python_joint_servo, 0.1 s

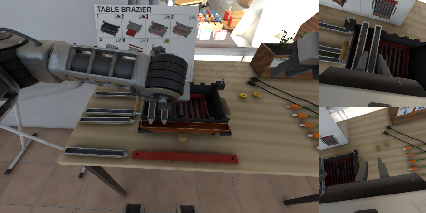R joints 89 80 -68 133 -104 85 53, 413 -300 209, 57 -1 -82, -2 -100 0, 28. L joints 86 15 -91 117 -129 96 99, 422 -8 99, 57 -1 -82, -2 -100 0, 28. Torso joints 358. Base. Head 1 49. Camera 118 2 408, 66 1 -75, 2 -100 0
right.servo_j([1.558, 1.395, -1.183, 2.318, -1.808, 1.488, 0.930])
right.gripper.move(0.028)
left.servo_j([1.508, 0.261, -1.590, 2.037, -2.244, 1.674, 1.720])
left.gripper.move(0.028)
torso.move(0.358)
base.move(0.000, 0.000, 0.000)
head.move(0.022, 0.853)

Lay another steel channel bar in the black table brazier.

left.servo_j([1.519, 0.261, -1.576, 2.038, -2.227, 1.684, 1.714])
left.gripper.move(0.035)
head.move(0.020, 0.852)
